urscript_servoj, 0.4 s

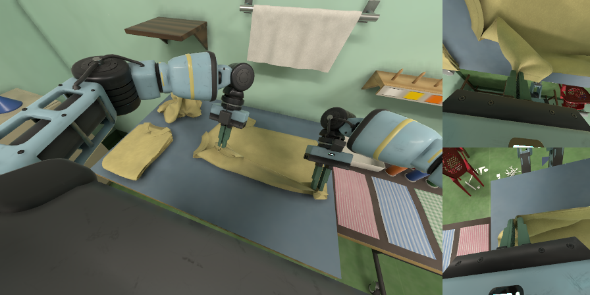R joints 111 23 -107 63 -57 108 -142, 470 -193 71, -72 -3 -70, -4 100 0, 8. L joints 117 23 -97 76 114 -103 49, 485 134 130, -48 5 -87, -10 -99 0, 3. Torso joints 414. Base. Head 20 52. Camera 181 26 514, 58 21 -78, 35 -94 0
servoj([1.9412, 0.3966, -1.8655, 1.1054, -1.0014, 1.8867, -2.4729]) # right
rq_move(237) # right
servoj([2.0352, 0.3930, -1.6966, 1.3330, 1.9892, -1.7938, 0.8523]) # left
rq_move(247) # left
set_torso([0.414])
set_base([0.000, 0.000, 0.0000])
set_head([0.3525, 0.9005])

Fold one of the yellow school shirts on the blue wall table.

servoj([1.9412, 0.4306, -1.8624, 1.1808, -1.0000, 1.8634, -2.4365]) # right
rq_move(239) # right
servoj([2.0339, 0.5008, -1.6763, 1.5555, 2.0031, -1.7152, 1.0447]) # left
rq_move(250) # left
set_head([0.3512, 0.8984])
